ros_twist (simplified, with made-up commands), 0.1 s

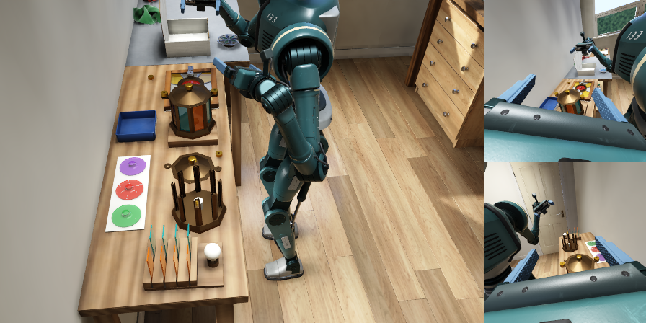R 347 -159 388, 3 100 -7, 100 -2 8, 110. L 243 270 418, 44 -89 -7, -82 -37 -43, 110. Base. Camera 287 1304 1033, -4 -73 -69, -100 6 0

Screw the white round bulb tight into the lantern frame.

right_twist: {linear: {x: 0.000, y: 0.000, z: 0.000}, angular: {x: 0.00, y: 0.00, z: 0.00}}
right_gripper: {position: 0.110}
left_twist: {linear: {x: 0.022, y: 0.024, z: -0.043}, angular: {x: -0.10, y: 0.57, z: 0.04}}
left_gripper: {position: 0.110}
cmd_vel: {linear: {x: 0.000, y: 0.000}, angular: {z: 0.00}}
